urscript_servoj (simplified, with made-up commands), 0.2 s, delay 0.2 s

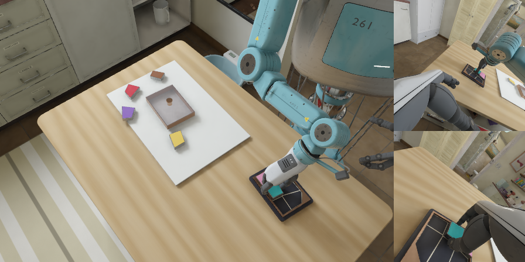R joints 36 8 -50 87 -8 -107 93, 485 -133 859, -1 -1 -100, 60 -80 0, 20, tips 15 22 124, 15 70 126, 6 45 64. L joints -1 45 -31 132 47 -46 73, 308 70 939, -21 -85 -49, -93 2 36, 96, tips 15 12 123, 21 -106 124, 4 -106 125. Torso joints 373. Base. Camera 900 -203 1667, -53 -19 -82, -33 94 0
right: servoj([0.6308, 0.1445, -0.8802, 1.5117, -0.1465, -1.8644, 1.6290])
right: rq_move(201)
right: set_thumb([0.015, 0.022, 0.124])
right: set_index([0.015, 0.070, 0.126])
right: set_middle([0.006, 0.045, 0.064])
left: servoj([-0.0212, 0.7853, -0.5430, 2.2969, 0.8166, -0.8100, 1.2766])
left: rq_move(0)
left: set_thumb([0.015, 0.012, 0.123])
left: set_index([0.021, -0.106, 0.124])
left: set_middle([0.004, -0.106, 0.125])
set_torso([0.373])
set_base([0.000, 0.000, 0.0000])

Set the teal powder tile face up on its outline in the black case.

right: servoj([0.6308, 0.1466, -0.8784, 1.5115, -0.1456, -1.8619, 1.6273])
right: rq_move(240)
right: set_thumb([0.015, 0.027, 0.124])
right: set_index([0.015, 0.064, 0.124])
